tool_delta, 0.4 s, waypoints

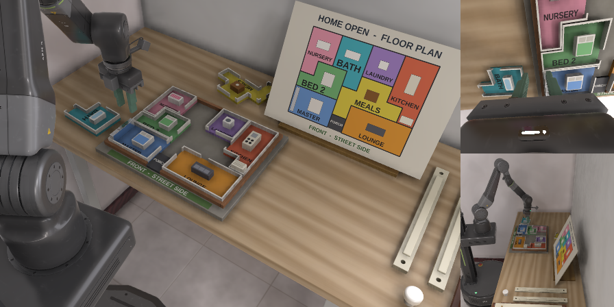R -266 763 915, 1 100 -1, 82 -1 -58, 35. Base. Camera 842, 1 72 69, 100 -2 0

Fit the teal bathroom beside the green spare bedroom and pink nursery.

R463422504501500503500 B500500500
